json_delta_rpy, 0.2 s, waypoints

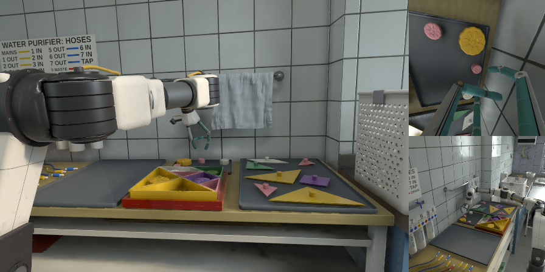R 824 -282 79, 33 -15 -93, 85 -39 36, 69, tips 0 53 155, 31 18 200, -29 17 199. Base. Camera -361 -464 324, 98 13 -15, 12 -99 -4

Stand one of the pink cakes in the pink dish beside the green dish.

{"arm": {"position": {"x": 9.9, "y": -2.8, "z": -16.3}, "rotation": {"roll": -0.3, "pitch": -0.9, "yaw": 0.0}, "grip": 0.40, "thumb": {"thumb_x": 0.0, "thumb_y": -0.3, "thumb_z": 0.2}, "index": {"index_x": 0.4, "index_y": 0.6, "index_z": 0.0}, "middle": {"middle_x": -0.1, "middle_y": 0.0, "middle_z": -0.1}}, "base": {"forward": 0.0, "left": -0.2, "turn_left": 0.0}}
